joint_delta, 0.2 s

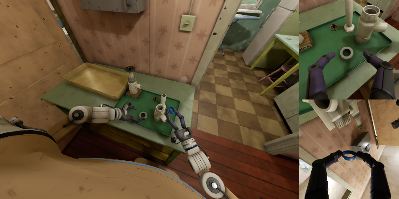R joints 6 18 -61 100 22 9 -46, 388 25 195, 73 66 17, -64 58 50, 36, tips 0 -26 146, 0 26 146. L joints -10 35 -8 127 -46 -41 141, 369 211 96, 63 -41 -66, -54 -84 1, 73, tips 0 45 146, 0 -45 147. Torso joints 560. Base. Head 21 50. Camera 87 29 625, 60 23 -77, 36 -93 0

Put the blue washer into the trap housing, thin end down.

R474463544457444564750485t500505498i500492498 L466449494435589498376501t500500500i500500500 B500500500
